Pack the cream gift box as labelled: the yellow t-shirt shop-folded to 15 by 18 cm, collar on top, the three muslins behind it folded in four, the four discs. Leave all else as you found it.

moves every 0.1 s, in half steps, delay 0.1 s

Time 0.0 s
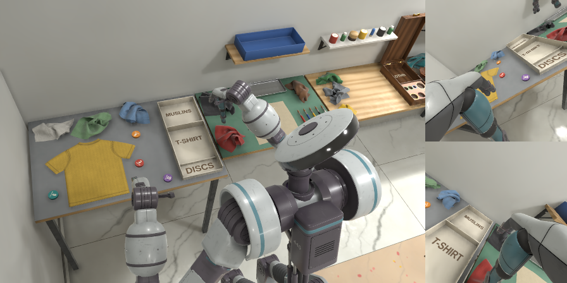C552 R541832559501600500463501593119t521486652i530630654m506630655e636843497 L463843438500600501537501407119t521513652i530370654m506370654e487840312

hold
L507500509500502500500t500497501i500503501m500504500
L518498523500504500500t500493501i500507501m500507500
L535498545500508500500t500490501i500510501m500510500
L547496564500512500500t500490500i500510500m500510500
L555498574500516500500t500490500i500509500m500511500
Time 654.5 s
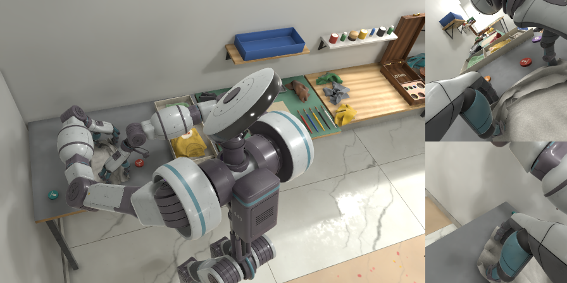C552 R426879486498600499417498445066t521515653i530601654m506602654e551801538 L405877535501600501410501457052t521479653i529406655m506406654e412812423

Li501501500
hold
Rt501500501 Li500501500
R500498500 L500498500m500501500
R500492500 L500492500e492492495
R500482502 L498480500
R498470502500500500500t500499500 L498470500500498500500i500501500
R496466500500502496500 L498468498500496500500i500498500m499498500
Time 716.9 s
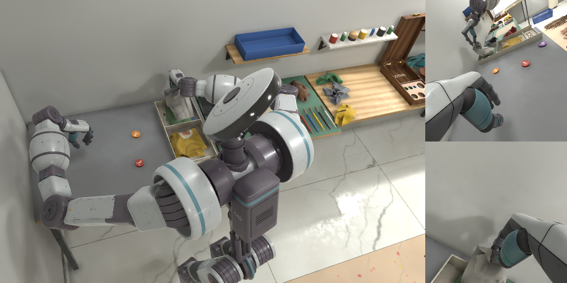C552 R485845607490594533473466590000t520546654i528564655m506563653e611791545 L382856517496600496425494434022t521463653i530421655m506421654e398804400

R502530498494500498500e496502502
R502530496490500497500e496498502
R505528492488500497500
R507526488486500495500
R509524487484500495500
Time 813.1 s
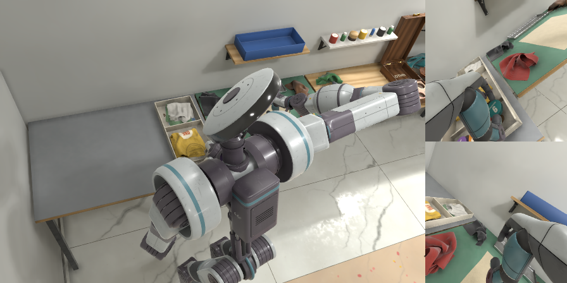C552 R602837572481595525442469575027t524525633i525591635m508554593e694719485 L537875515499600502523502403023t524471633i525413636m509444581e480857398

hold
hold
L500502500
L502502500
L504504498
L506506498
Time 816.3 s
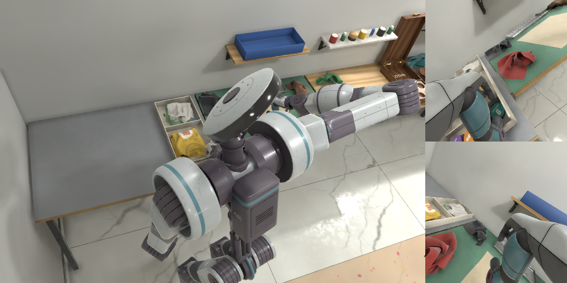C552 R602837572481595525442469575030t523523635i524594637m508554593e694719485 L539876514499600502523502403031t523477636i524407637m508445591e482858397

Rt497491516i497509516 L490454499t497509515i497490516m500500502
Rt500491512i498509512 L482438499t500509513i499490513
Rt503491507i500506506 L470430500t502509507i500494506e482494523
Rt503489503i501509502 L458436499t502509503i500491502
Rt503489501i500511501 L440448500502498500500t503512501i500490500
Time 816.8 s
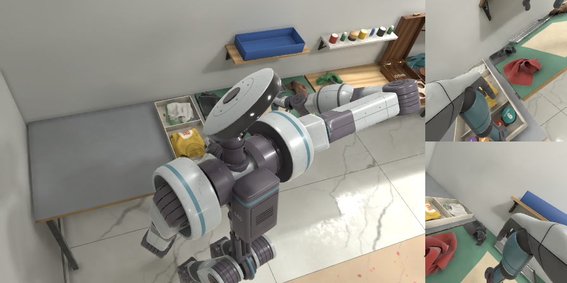C552 R602837572481595525442469575053t522507653i521608654m508554593e694719485 L533862514499600503523503403053t523492653i522391655m508445592e479856401

Rt503488500i500512500 L428460499502494500500t503513500i500488500
Rt498488500i500511500 L416468500502494502500t498512500i500490500
Rt497489499i500509499 L406472499502494502500t497511499i500492499e445490488
Rt497491498i500508498 L398478499502494502500t497509498i500492498e435488481
L392482496502494502500e434486475
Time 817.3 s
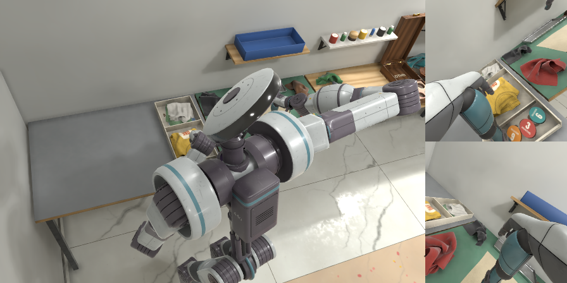C552 R602837572481595525442469575081t522489653i521627654m508554593e694720484 L512854514499600505528505404079t522511653i521377655m508445592e467854398

Rt500497499 L392484496502494500500e438486471
L396484496504494500500e442486472
L400486495504492502500t500501500e446484472
L404488493502492502500e450484472
L404488493502492502500e452482470
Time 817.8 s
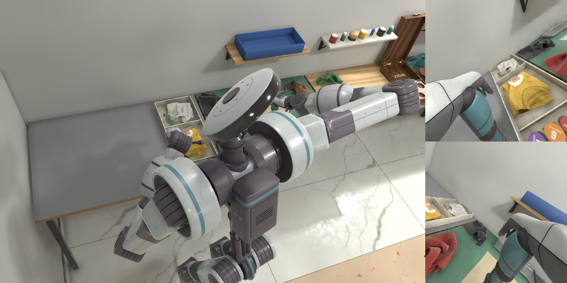C552 R602837572481595525442469575083t521487652i521625654m508554593e694719484 L486850513497600507533508406085t521514651i521372653m508445592e452851391

L404492493502492500500e452482468
L402492493502492502500
L402492491502492502500
L402492491502492502500
L407494489502492500500
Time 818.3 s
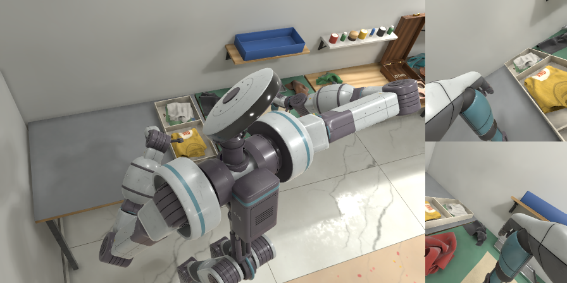C552 R602837572481595525442469575083t521487652i521625654m508554593e694720484 L459848511496600509540509409085t521514652i521372653m508445592e441846383

L423496490502494500500
L442498492502494500500
L470500496
L490500499
L500500500500500502500
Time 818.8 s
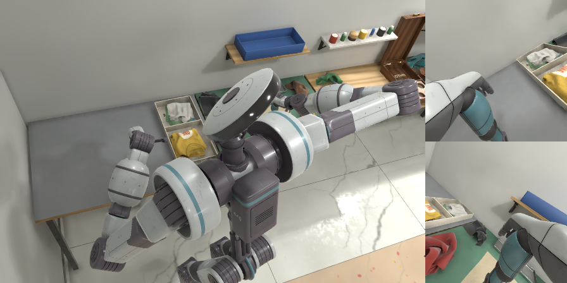C552 R602837572481595525442469575083t521487652i521625654m508554593e694719485 L449847509496599509543510410085t521514652i521372653m508445592e436843378

R500500500
hold
hold
hold
hold
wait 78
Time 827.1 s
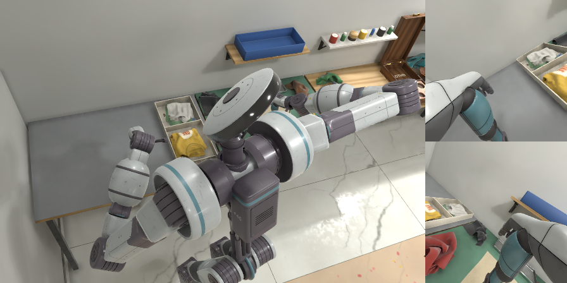C552 R602837572481595525442469575084t521487652i521627654m508554593e694719485 L449847509495599509543511410085t521514652i521372653m508445592e436843378

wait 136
Li501498499m500500504
Li504498500m499499522
Li506498500m498476548
Li507497499m497435554
Lm499436535
hold
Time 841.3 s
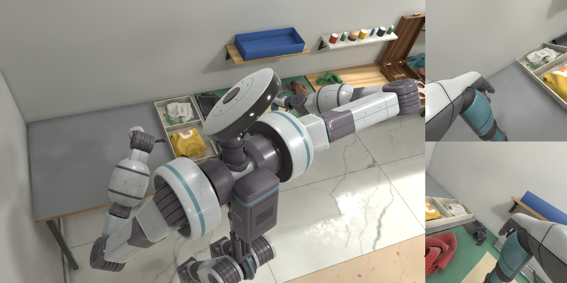C552 R602837572481595525442469575084t521487652i521627654m508554593e694719485 L449847509495599509543511410106t521514652i529374654m506403651e436843378

Lm500479500
hold
Lm500493500
hold
hold
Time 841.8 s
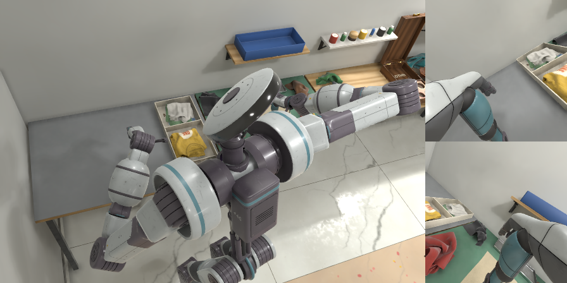C552 R602837572481595525442469575084t521487652i521627654m508554593e694719485 L449847509495599509543511410119t521514652i530376655m506370654e436843378

hold
L510502505500508500500t500491502i500499500m500503500e490494503
L521504512498516500500t500488502i500503500m500506500e487492507
L535504517498524500500t500486501i500506499m500509500e485490515
L544504523498532498500t500488500i500509499m500510500
L550508524496536498500t500491500i500509499m500511500
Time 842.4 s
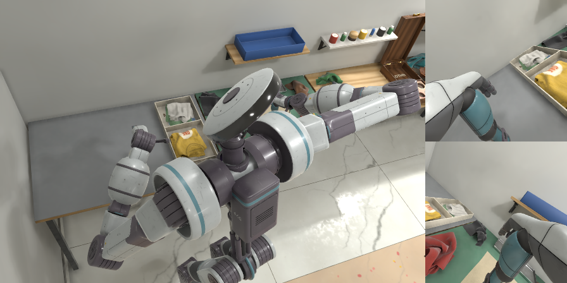C552 R602837572481595525442469575084t521487652i521627654m508554593e694719485 L456848512497600509528509405097t522498653i529383655m506379654e433842381

L550506524498536498500t500497500i500504500m500511500
L551506522498536498500t500498500i500504500m500505500
L549508522498536498500i500501500m499500500
L549506522496538498500t500495500i500503500m500499500
L549506522498538498500t500499500m500502500
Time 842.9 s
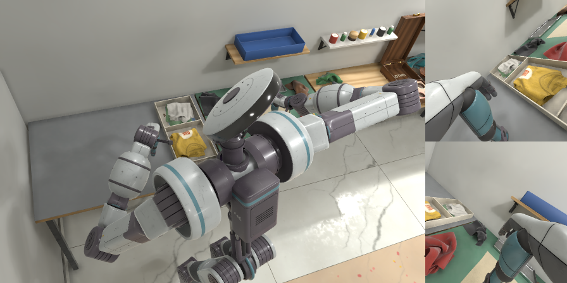C552 R602837572481595525442469575084t521487652i521627654m508554593e694719485 L470850518500600506494506400083t522492653i529390655m506387654e430839388

L549508520498536498500t500498500i500502500m500502500
L549508520498536498500t500501500m500503500
L547506519498536500500
L547506519498536500500
L547510517498536500500
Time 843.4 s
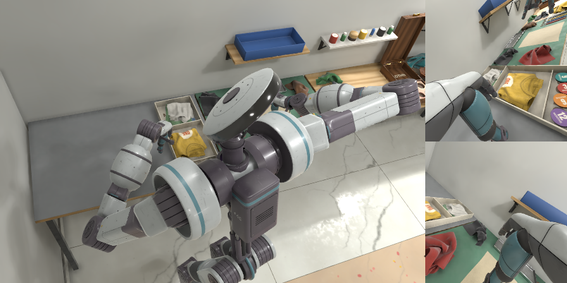C552 R602837572481595525442469575084t521487652i521627654m508554593e694719485 L482852523501600504463504407081t522492653i529391655m506391654e428836398

L547510519498536500500
L549510520498536498500
L551510522498536498500
L553512520496536500500
L555514522496536500500
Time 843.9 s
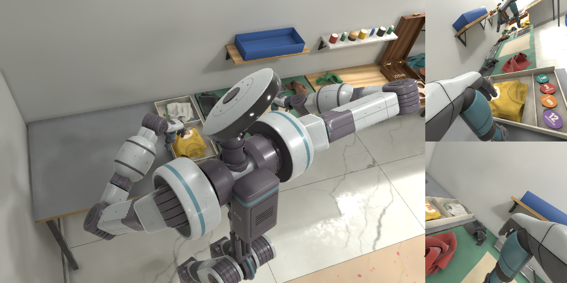C552 R602837572481595525442469575084t521487652i521627654m508554593e694719485 L494855528501600501436502423081t522492653i529391655m506391654e428833410

L562518525498536500500
L570524527498536500500
L574530527498536500500
L570536525500536500500
L551540520500526500500
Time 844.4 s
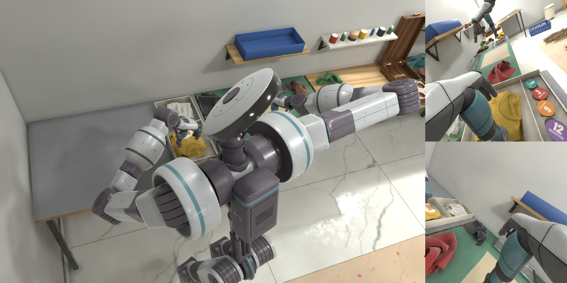C552 R602837572481595525442469575084t521487652i521627654m508554593e694719485 L510861534501600500417500445081t522492653i529391655m506391654e435832425

L529540510500516500500
L512534505
L504528500
L500516500
hold
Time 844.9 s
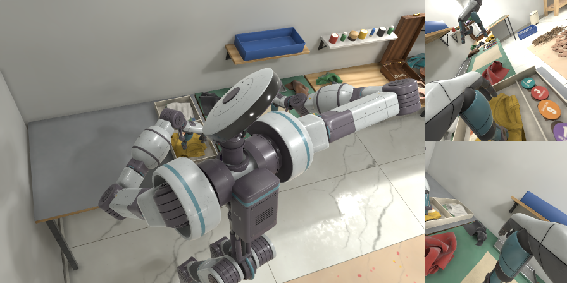C552 R602837572481595525442469575084t521487652i521627654m508554593e694719485 L514869535500600500413500451081t522492653i529391655m506391654e438833428

hold
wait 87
L500504500
L500510500500502502500
L498514498
L498516500498500502500
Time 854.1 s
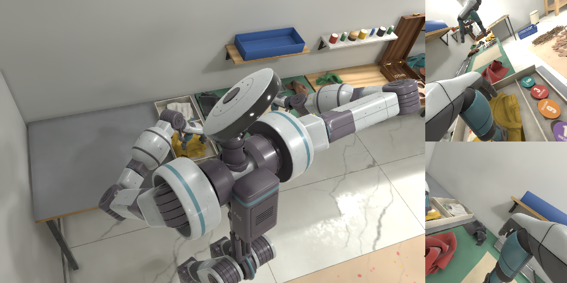C552 R602837572481595525442469575084t521487652i521627654m508554593e694719485 L514871535500600500413500451081t522492653i529391655m506391654e438833427

L498516498
L500516500500500502500
L500514500
L500512500
L500510500
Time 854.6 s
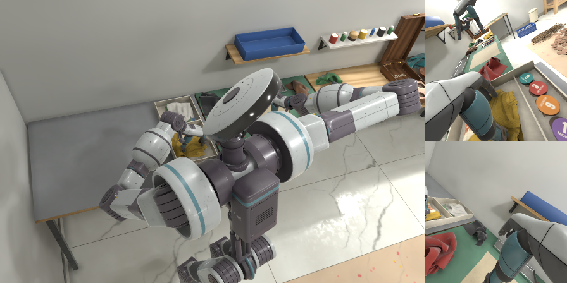C552 R602837572481595525442469575084t521487652i521627654m508554593e694719485 L514874535499600499413498451081t522492653i529391655m506391654e439834427

hold
L500504500t500501500
hold
Lt499501500
hold
Lm500499500
hold
hold
Lt500501500m500499501
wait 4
Lm500499500
Lt500501499
hold
hold
Lt501501500
hold
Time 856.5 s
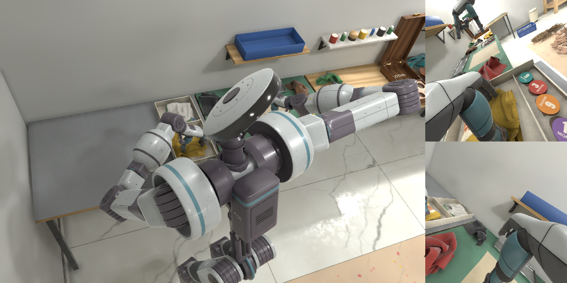C552 R602837572481595525442469575084t521487652i521627654m508554593e694719485 L514875535499600499413499451082t522493653i529391655m506391655e439834427

hold
hold
Lt500500501
hold
Lm500498500
hold
hold
Lm500499500
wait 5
Lt500501499
hold
Lm500500501
hold
hold
hold
hold
Lt500500501
Lm500499500
hold
hold
hold
Lt499500500
hold
hold
hold
Lm500500499
Lt500500499
hold
Lt500501499
Lt500501500m500500501
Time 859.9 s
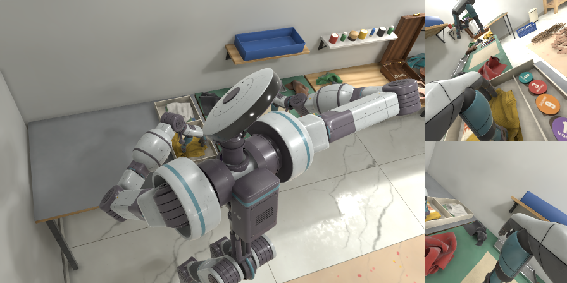C552 R602837572481595525442469575084t521487652i521627654m508554593e694719485 L514875535499600499413499451082t521493653i529391655m506391654e439834427

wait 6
Lt501500501
hold
hold
hold
hold
Lt500499500i500502500m500501500
Lt500496500i500504500m500502500
Lt500495500i500505500m500503500
hold
Lm500503500
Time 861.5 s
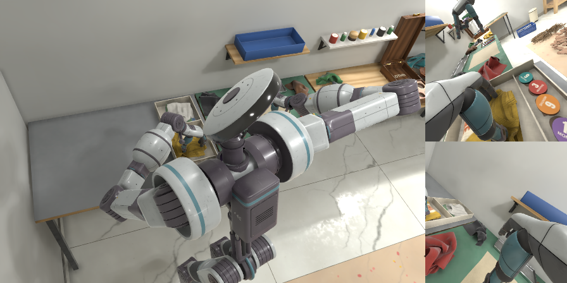C552 R602837572481595525442469575084t521487652i521627654m508554593e694719485 L514875535499600499413499451075t521490654i529396655m506393654e439834427

hold
Lt500499500
hold
Lt500500499
L498502500
L496502498
L494500498t500499500i500501500m500502500
